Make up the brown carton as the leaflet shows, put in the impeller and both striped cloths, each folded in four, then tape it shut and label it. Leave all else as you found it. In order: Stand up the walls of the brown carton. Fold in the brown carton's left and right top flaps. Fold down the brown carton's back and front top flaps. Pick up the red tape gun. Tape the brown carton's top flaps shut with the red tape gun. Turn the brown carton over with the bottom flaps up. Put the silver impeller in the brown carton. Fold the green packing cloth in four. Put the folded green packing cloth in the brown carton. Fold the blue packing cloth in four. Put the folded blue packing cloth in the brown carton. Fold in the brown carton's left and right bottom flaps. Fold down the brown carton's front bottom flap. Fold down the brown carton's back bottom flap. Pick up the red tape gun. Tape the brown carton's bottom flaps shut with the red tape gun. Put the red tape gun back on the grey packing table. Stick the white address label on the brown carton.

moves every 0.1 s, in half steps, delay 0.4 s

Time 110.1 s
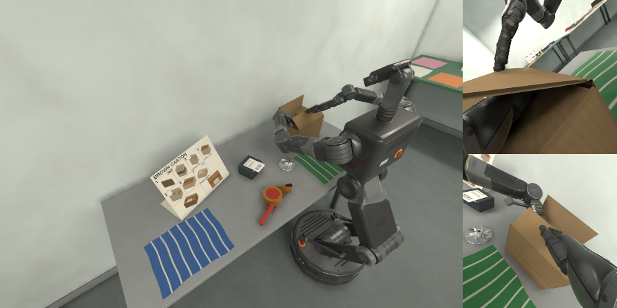C542 R628714550487598485417497555031t556604575i527644597m503656599r483645597l460623585e730690544 L605741565540591512413542473029t553395574i526356597m503346602r483355597l461379588e556700481

Rm500496504 L479494497500496500500t500500501
Rm500493507 L480494495m499498497
Rm500494506 L480494495501496498500t499500500m499498496
Rm499495504 L480494495t501501499m499498495
Rr500501499 L480494495500496500500t502501499m499497495
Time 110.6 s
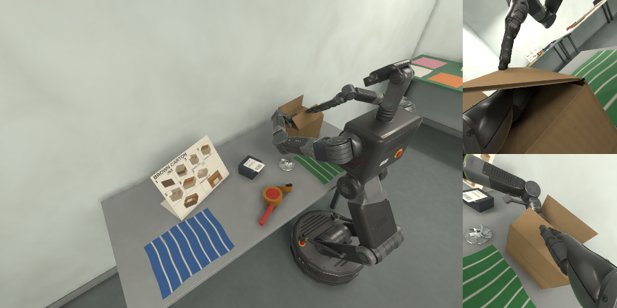C542 R628714550487598485417497555031t556604575i527644597m504655600r482646597l460623585e730690544 L602740565540591513414542472028t553395574i526356597m505349605r483356598l461379588e554701479

Rm498496504 L479494493500496500500t501500500m500497495
Rm498495505r501500500 L474494489500496500500t502500500m500498496l500501501
Rm498496505r501500499 L472496483500494500500t499500500m500500501l500498497
Rm498495505 L469496482500494500500m500501503
Rm498495505r500499501 L471496482500494500500t498500500m500502503
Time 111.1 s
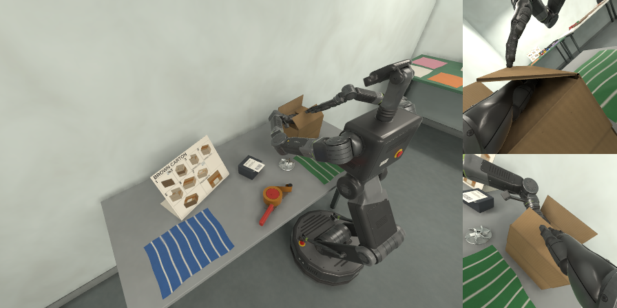C542 R628714550487598485417497555029t556604575i527644597m505652602r481646597l460623585e730690544 L597739564540591514415542470029t553396574i526356597m504347602r483356598l461379588e551701477

L470494484501494498500e473498477
Rm497495505 L472494483501494498500e474498475
Rm497496505 L469494482500494500500t499499501l499498497
L471494482500494500500
L471496482500494500500t502500500l499498497
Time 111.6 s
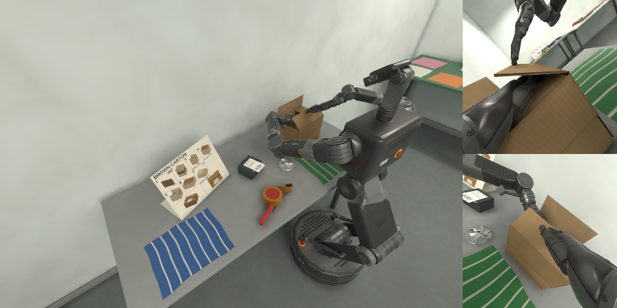C542 R628714550487598485417497555029t556604575i527644597m505652603r482646596l460623585e730690543 L590738561539591516416542466029t552395574i526356597m504346602r483356598l461380588e546701472

Rm497498502 L467496481500494500500l499497496
Rm497499502 L462494476500494500500
L459494475500494500500t499500500l499498496
Rm498498502 L459496473499494502500t501501500l500501500
Rm498498502 L459496473499494502500
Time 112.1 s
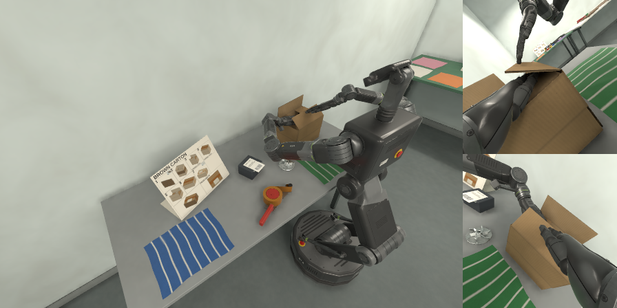C542 R628714549487598485417497555029t556604575i527644597m505652604r482645598l460623585e730690544 L583737558539591518418543461028t553395575i526356597m504347602r483356598l461379588e540701466

Rm499497503 L459494473499494502500m500501502l500498497
Rm499499501 L459494473500494500500t501500500m500500501
R501502498m499500500 L458494472497492501500l499496495e475490467
Rm499500499 L456494471l499497496e477488468
Rm499500499 L454492471499496502500e479488469
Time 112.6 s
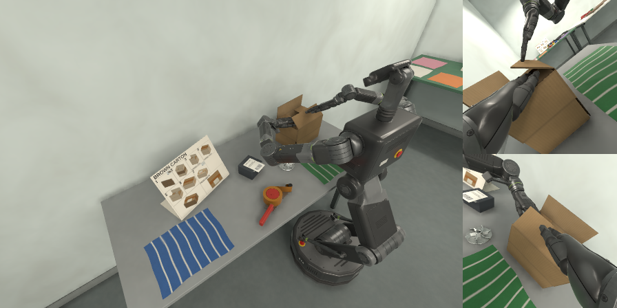C542 R628714549487598485417498555029t556604575i527644597m504652604r482645598l460623585e730690544 L574737552537591520420542457029t554396574i526356597m504347601r483356598l461380589e535702459

Rm499500498 L450492469499496502500e481490469
Rm499501498 L451492467498496504500l500501501
Rm499501497 L451492467498496504500l500498497
Rm499501497 L450490469498498504500
Rm499502495 L460492476497498501500
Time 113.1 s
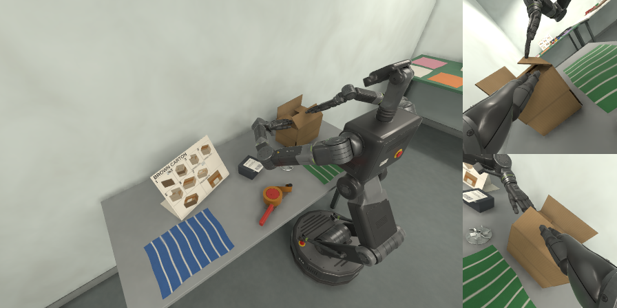C542 R628714550487598485417497555029t556604575i527644597m504651605r482645598l460623585e730690544 L563735546535591521422541453030t555396574i526356597m504347602r483356598l460379588e529700451

Rm499503494
Rm499503494
Rm499502495 L501500498
Rm500500498
Rm500499500
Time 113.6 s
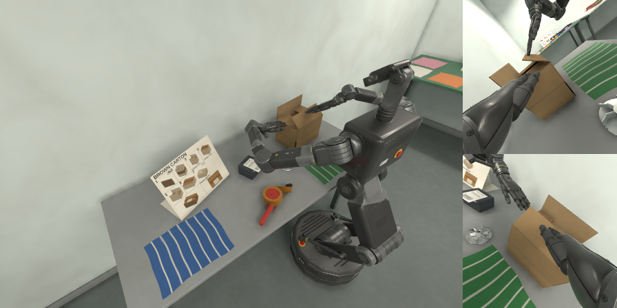C542 R628714549487598485417498555030t556604575i527644597m504654602r482645598l460623585e730690543 L552734539532592521422538450030t555396574i526356597m504347602r483356598l461379588e526697444

Rm500499502
Rm500498503 L501482498496494500500
Rm500498503 L500458500487482499500
Rm500498503 L501436503483474499500
Rm500499503 L503430503480472500500
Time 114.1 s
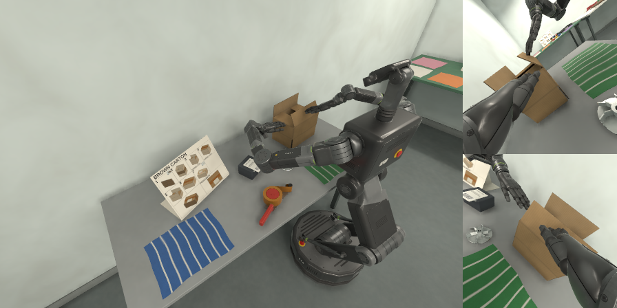C542 R628715550488598484417499555031t556604575i527644597m504656595r482645598l460623585e730690544 L551734538532593520422538450030t555396574i526356597m504347602r483356598l461379588e525697443

Rm501498504 L505430502478472499500e481452498
Rm501499502 L505428504478472499500e483448503
Rm500499502 L504428506479472497500
Rm500499502 L503428508479472497500
L505428509479472497500
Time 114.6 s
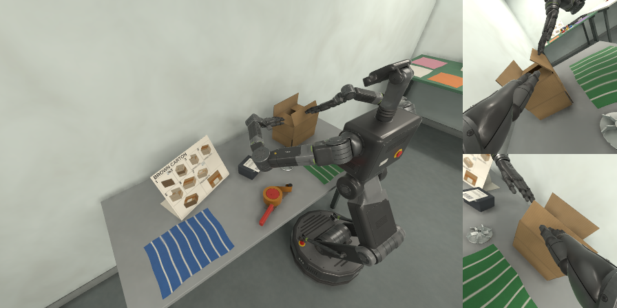C542 R628715549488598484417499555030t556604575i527644597m504654600r482645598l460623585e730690544 L551723539530594514432531434029t555396574i526356597m504347602r483356598l461379588e523692442

Rm499500500 L508424512479472497500
Rm500501499 L518436519478472499500
L533456528478472499500
L545472538477470498500
Rm500501499 L548476544477470498500e520462553
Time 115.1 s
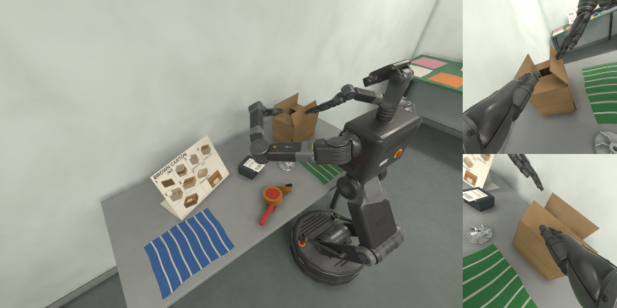C542 R628715549488598484417499555029t556604575i527644597m505652603r482645598l460623585e730690544 L552706540530595504451519415029t555396574i526356597m504347602r483356598l461379588e520681443

L549474546478470499500e525460557
Rm499501499 L549474548478470499500e530458560
L549474548478470499500
L547474552479470497500
L546474554479470497500
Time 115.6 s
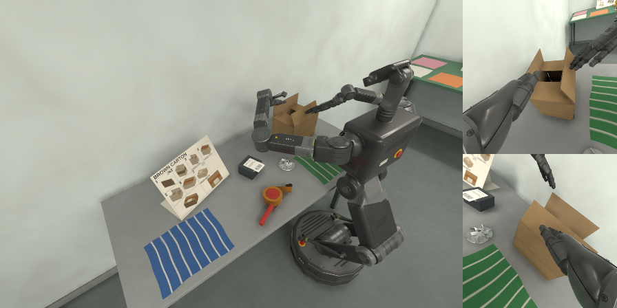C542 R628715549488598484417499555030t556604575i527644597m505653602r482645598l460623585e730690544 L560697549532595493473501404029t555396574i526356597m504347602r483356598l461379588e522671454

L547476556477470498500
Rm500499500 L546474558478470499500
L546476558478470499500
L543476561478470499500
L542476563478470499500
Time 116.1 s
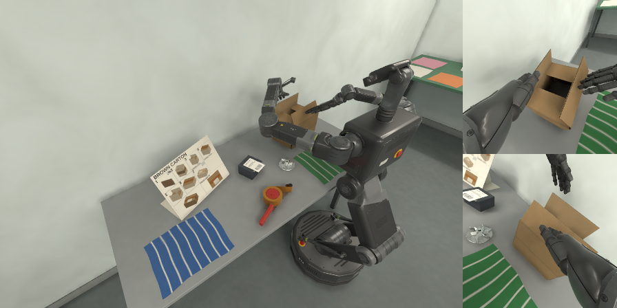C542 R628715549488598484417499555030t556604575i527644597m504654601r482645598l460623585e730690544 L572691561537592483498483401029t555396574i526356597m504347602r483356598l461379588e532662469

L538492552485478500500
Rm500500501 L528520535494488499500
L519542522
L513550515
L515550515500500500500
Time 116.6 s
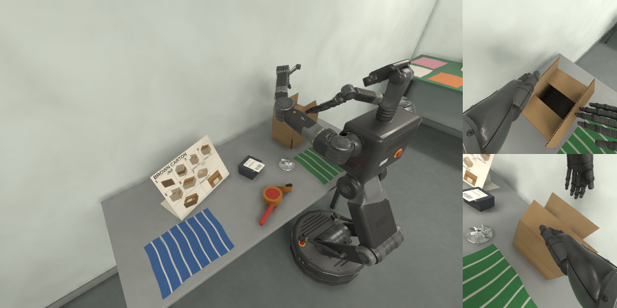C542 R628715550488598484417499555029t556604575i527644597m504653601r482645598l460623585e730690544 L583686577543587476522464409029t555396574i526356597m504347602r483356598l461379588e553653488

Rm500501499 L517550516
L516538514
L506518505
L501502498
hold
